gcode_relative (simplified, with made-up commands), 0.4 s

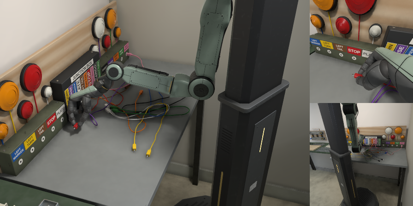R 413 400 51, -23 44 -87, 88 47 0, 0, tips 19 42 148, 22 70 150, 8 53 77, -13 50 69. Base. Camera -670 940 880, 63 -56 -54, -67 -74 -1

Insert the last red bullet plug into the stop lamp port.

G91 G1 X-0.3 Y-0.3 Z7.9
M100 (ring) 0.0 2.3 -1.4
